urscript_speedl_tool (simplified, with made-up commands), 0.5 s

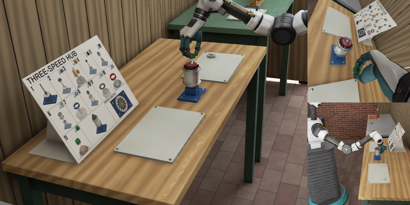R 119 606 1626, 1 100 -1, -82 0 -57, 20, tips 15 29 124, 24 64 125, 6 65 125, -10 43 57, -22 42 51. Base. Camera 735, -3 45 89, 100 6 0

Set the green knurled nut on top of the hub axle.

speedl(in_tool([0.071, 0.064, -0.074, 0.02, -0.01, -0.72]), a=5)
rq_move(242)
set_thumb([0.000, 0.000, 0.000])
set_index([0.000, 0.000, 0.000])
set_middle([0.000, 0.000, 0.000])
set_ring([0.000, 0.000, 0.002])
set_little([0.001, -0.002, 0.002])
set_base([0.000, 0.000, 0.000])
